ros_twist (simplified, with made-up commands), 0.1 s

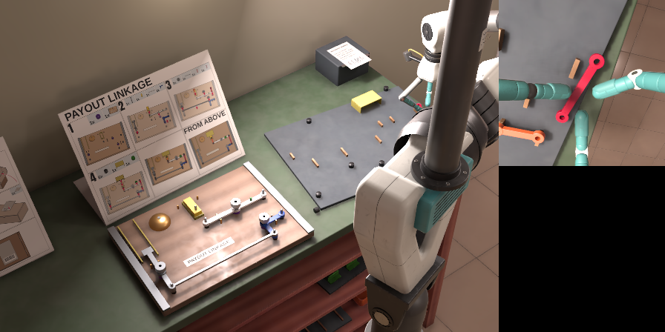R 340 -711 5, 0 0 -100, -54 -84 0, 26, tips 0 -19 167, 16 10 167, -17 10 167. Base. Camera -371 800 1395, 49 -53 -70, -76 -65 -4

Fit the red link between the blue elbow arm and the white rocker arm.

twist: {linear: {x: 0.000, y: -0.004, z: -0.027}, angular: {x: 0.00, y: 0.00, z: 0.00}}
gripper: {position: 0.026}
thumb: {thumb_x: 0.000, thumb_y: 0.000, thumb_z: 0.000}
index: {index_x: 0.000, index_y: 0.000, index_z: 0.000}
middle: {middle_x: 0.000, middle_y: 0.000, middle_z: 0.000}
cmd_vel: {linear: {x: 0.000, y: 0.000}, angular: {z: 0.00}}
